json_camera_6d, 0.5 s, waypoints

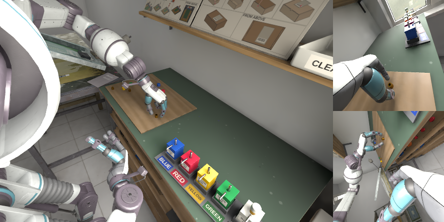R -242 99 640, -69 -72 7, 9 2 100, 119, tips 21 -14 152, 30 130 154, 6 130 154. L -52 11 902, -3 77 63, -95 -22 23, 19, tips 21 -30 153, 22 -85 155, 9 -54 93. Base. Camera 1395, 3 -77 -63
{"right": {"position": [-0.242, 0.099, 0.640], "rotation": [0.722, -0.691, -0.050, 0.086, 0.018, 0.996], "gripper": 0.119, "thumb": [0.021, -0.014, 0.152], "index": [0.030, 0.130, 0.154], "middle": [0.006, 0.130, 0.154]}, "left": {"position": [-0.052, 0.011, 0.902], "rotation": [-0.322, 0.592, -0.739, -0.946, -0.223, 0.233], "gripper": 0.019, "thumb": [0.021, -0.030, 0.153], "index": [0.022, -0.085, 0.155], "middle": [0.009, -0.054, 0.093]}, "base": [0.000, 0.000, 0.000]}

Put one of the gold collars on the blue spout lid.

{"right": {"position": [-0.242, 0.099, 0.640], "rotation": [0.722, -0.690, -0.050, 0.086, 0.018, 0.996], "gripper": 0.119, "thumb": [0.021, -0.014, 0.152], "index": [0.030, 0.130, 0.154], "middle": [0.006, 0.130, 0.155]}, "left": {"position": [-0.052, 0.014, 0.905], "rotation": [-0.321, 0.593, -0.738, -0.947, -0.222, 0.234], "gripper": 0.010, "thumb": [0.022, -0.038, 0.152], "index": [0.023, -0.077, 0.154], "middle": [0.008, -0.054, 0.093]}, "base": [0.000, 0.000, 0.000]}
